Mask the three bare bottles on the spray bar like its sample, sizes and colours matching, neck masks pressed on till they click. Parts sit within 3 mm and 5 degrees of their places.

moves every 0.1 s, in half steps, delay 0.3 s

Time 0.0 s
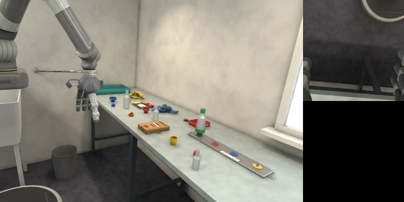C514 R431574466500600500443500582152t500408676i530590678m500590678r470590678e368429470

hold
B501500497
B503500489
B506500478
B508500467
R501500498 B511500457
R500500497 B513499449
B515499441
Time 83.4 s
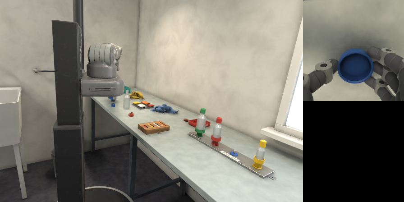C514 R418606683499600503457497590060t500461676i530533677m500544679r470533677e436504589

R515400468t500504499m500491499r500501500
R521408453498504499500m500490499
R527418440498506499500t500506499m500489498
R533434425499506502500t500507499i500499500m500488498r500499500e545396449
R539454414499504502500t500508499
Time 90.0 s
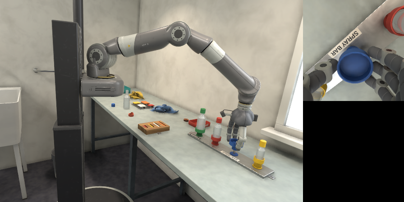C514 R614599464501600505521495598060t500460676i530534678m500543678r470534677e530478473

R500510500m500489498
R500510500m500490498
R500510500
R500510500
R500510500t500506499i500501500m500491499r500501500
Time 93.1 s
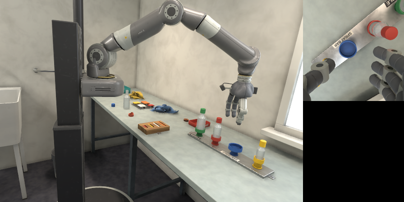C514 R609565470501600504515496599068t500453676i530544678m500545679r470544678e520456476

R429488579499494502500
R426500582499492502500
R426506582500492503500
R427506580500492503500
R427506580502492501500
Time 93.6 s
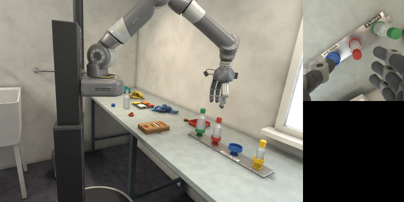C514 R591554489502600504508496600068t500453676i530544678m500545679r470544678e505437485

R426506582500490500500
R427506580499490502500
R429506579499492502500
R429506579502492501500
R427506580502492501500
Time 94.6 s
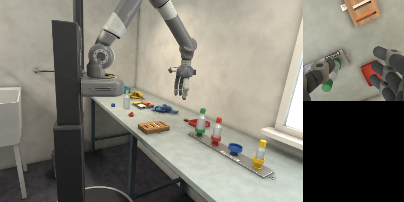C514 R550557534500600503492497600068t500453676i530544678m500545679r470544678e484422501

R429506579500490500500
R427506580500492500500
R427506580502492501500
R427508580502492501500
R427508580500492500500
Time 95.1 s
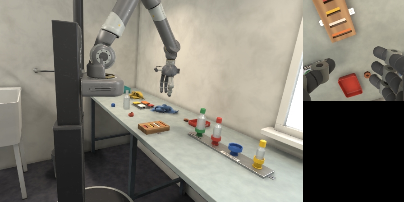C514 R528559559500600503483497598068t500453676i530544678m500545679r470544678e477420510

R427506580500492500500
R427504580502490501500
R427506580502490501500
R427508580500492500500
R427506580500494500500
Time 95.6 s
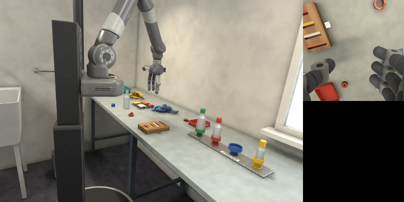C514 R509561580500600503476497597068t500453676i530544678m500545679r470544678e474421518

R427506580502492501500
R426506579502492501500
R429506579500494500500
R427506580500494500500
R427508580502494501500
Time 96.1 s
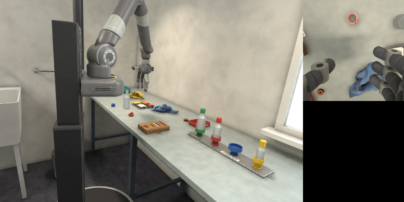C514 R489563602500600502468498595068t500453676i530544678m500545679r470544678e472425530

R427508580502494501500
R429510579500494500500
R430514574500494500500
R436520569
R455524551503498500500
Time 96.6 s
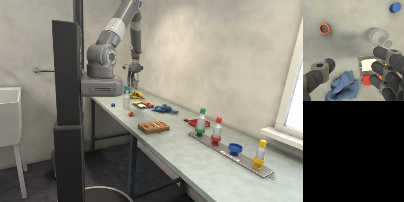C514 R467565627499600501462499593068t500453676i530544678m500545679r470544678e467434549

R474524530503498500500
R489514511
hold
hold
hold
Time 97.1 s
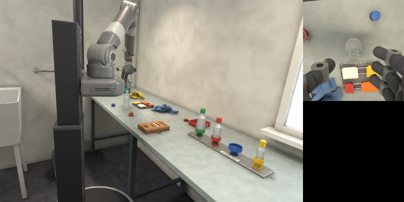C514 R456571639500600501460499592068t500453676i530544678m500545679r470544678e463442559

hold
R500516500
R500536500
R501554498
R501562498t500503500i500497500m500497500r500497500
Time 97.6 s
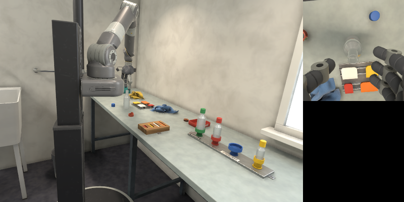C514 R456571639499600502460498592068t500453676i530544678m500545679r470544678e463442559

R500566497t500504499i500498499m500498499r500498499
R501564498t500503500i500497500m500496500r500497500
R501554498t500510500i500489500m500489500r500489500
R500538500t500512500i500488500m500488500r500488500
R498518499t500512500i500488500m500488500r500488500
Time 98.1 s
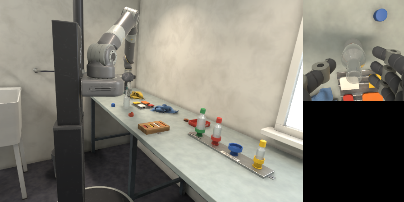C514 R456588639499600502460498592064t500455676i530542678m500543678r470542678e464449566

Rt500499500i500488500m500501500r500488500
Ri500488500r500488500
Ri500488500r500488500
R500502500t500507499i500501499m500495499r500501499
Rt500513498i500503499m500492499r500502499
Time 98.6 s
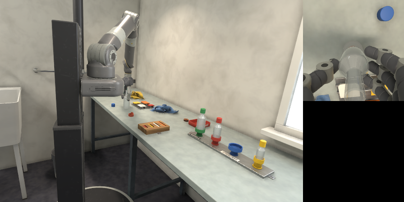C514 R456594638499600502460498592052t500461676i530526678m500537679r470526678e464454569

Rt500517496i500501498m500491498r500502498
Ri500497499r500499499
R500496500i500495499m500488498r500497499
R503482492t500512497m500486497r500496499
R511466483
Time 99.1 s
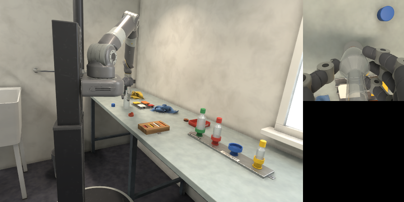C514 R456595639499600502460498592050t500465675i530524677m500538679r470523677e464454569

R525458458i500495498r500497499
R538458431
R549464417
R553470412
R553474409
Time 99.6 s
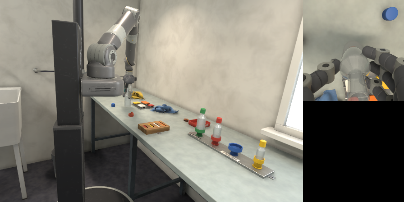C514 R460588632500600502460498592049t500465675i530524678m500538679r470522677e466448564

R553476409
R553478409
R554478410
R557478413
R559478414
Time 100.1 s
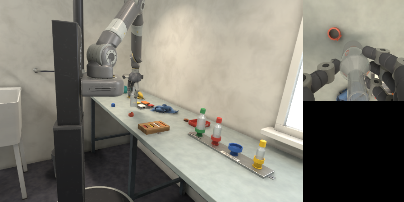C514 R474580607499600503460497592049t500465675i530524677m500538679r470522677e472434546

R559478414
R561478415
R562478417
R564476418
R565476419
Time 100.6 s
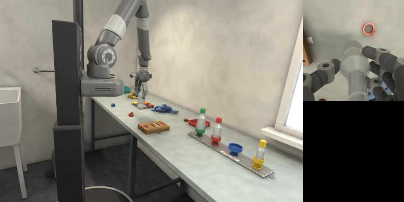C514 R492574580499600503460497592049t500465675i530524677m500538679r470522677e476424524

R567478420
R570478423
R572478424500500500500
R572478424
R573478425
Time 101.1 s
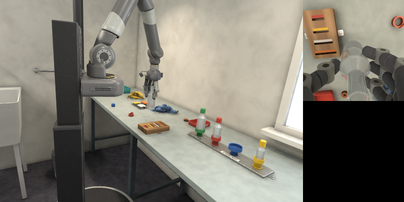C514 R511567558499600503460497592049t500465675i530524677m500538679r470522677e476419508

R576476428
R577478430
R577478430
R577478430
R578478432
